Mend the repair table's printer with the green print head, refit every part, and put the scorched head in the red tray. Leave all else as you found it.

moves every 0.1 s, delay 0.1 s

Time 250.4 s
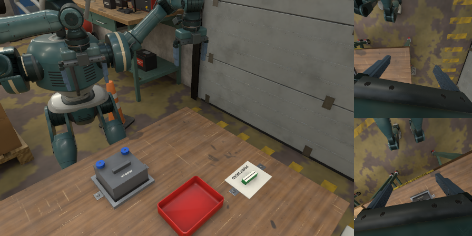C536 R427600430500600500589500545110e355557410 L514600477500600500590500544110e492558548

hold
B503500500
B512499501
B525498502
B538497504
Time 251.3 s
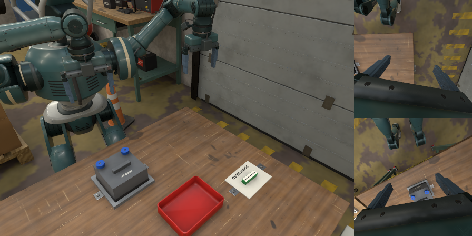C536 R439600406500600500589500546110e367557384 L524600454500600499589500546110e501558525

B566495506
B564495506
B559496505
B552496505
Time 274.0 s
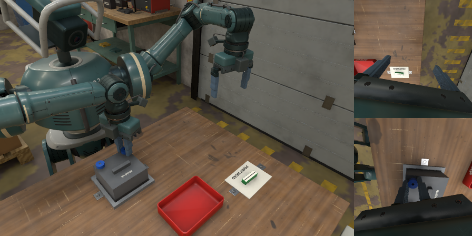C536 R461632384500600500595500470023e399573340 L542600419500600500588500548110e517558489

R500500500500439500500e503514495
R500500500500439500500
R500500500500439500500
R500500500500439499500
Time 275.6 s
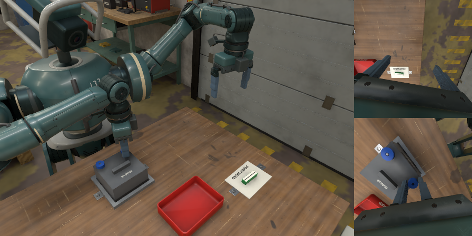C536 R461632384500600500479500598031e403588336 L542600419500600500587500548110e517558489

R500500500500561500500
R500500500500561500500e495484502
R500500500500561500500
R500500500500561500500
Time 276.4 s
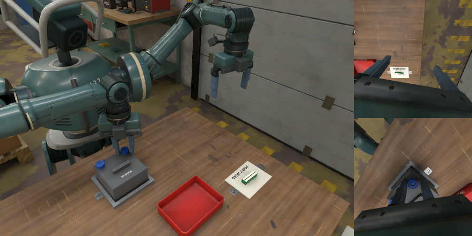C536 R461632384500600500599500490033e400574340 L542600419500600500587500548110e517558489

R500499500500561500500
R500500500500561500500
R500500500500561500500e496480510
R500500500500561500500
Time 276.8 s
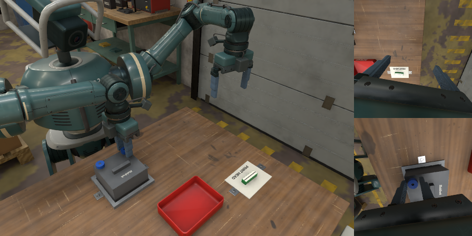C536 R461632384500600500555500416033e398567343 L542600418500600500587500548110e517558489

R500500500500561500500
R500500500500561500500
R500500500500561500500e496479515
R500500500500561500500
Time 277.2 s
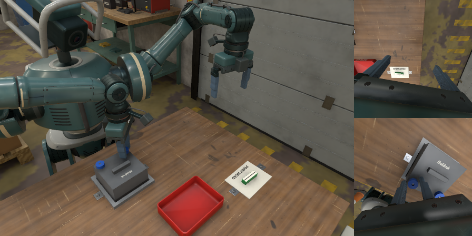C536 R461632384500600500470500405033e397559348 L542600418500600500587500548110e517558489

R500500500500561500500
R500500500501561500500e497479520
R500500500501561500500
R500500500500561501500
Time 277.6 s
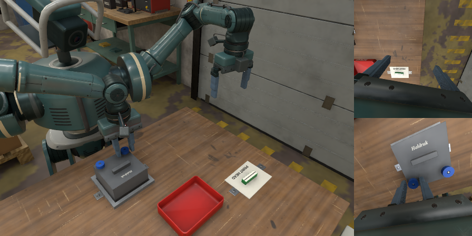C536 R461633384500600500411500454033e396552354 L542600418500600500588500548110e517558489

R500500501500560501500
R500500501500561500500
R499500500500553500486
R500499500500511500500
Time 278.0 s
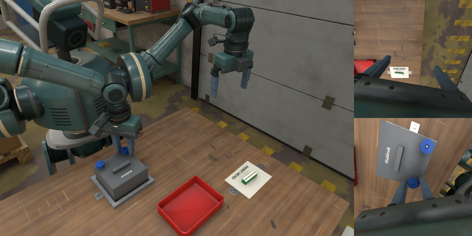C536 R461633384500600500411500546031e396543367 L542600419500600500588500548110e517558489

R500500500500467500500
R500500499500444500500
R500500499500439500500
R501500499500438500500
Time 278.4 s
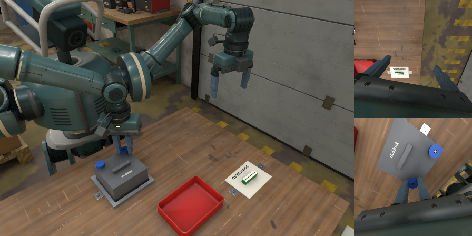C536 R461633384500600500401500484023e396548359 L542600419500600500587500548110e517558489

R500500499500439499500e501519478
R500500499500439499500
R500500500500439500500
R500500500500439500500
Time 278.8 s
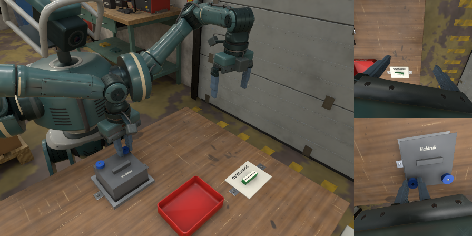C536 R461632384500600500451500413023e397557350 L542600419500600500588500548110e517558489

R500500500500439499500
R500500500500439499500e502518487
R500500500500439500500
R500500500500439500500
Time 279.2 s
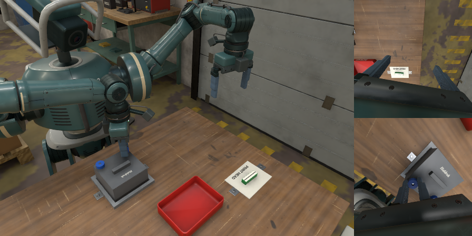C536 R461632384500600500536500407023e398565344 L542600419500600500588500548110e517558489

R500500500500439500500
R500500500500439500500
R500500500500438500500e503516493
R500500500500439500500
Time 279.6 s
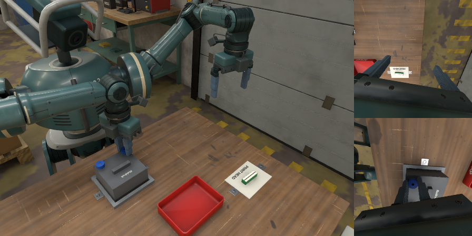C536 R461632384500600500591500459023e399572340 L542600419500600500587500548110e517558489

R500500500500439500500
R500500500500439499500
R500500500500438500500
R500500500500439500500e503512497
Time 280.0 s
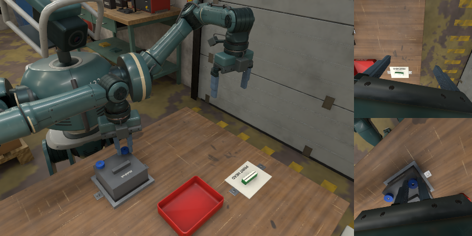C536 R461632384500600500584500555023e401581337 L542600419500600500587500548110e517558489

R500500500500439500500
R500500500500439500500
R500500500500438500500
R500500500500438500500
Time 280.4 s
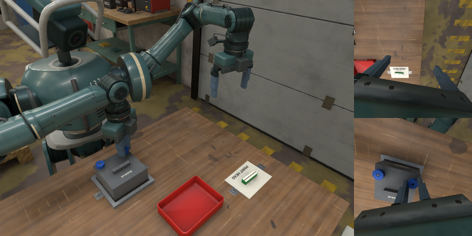C536 R461632384500600500522500598023e402584337 L542600419500600500587500548110e517558489

R500499500500443500500
R500497500500464500500
R500496501500486500500
R500497501
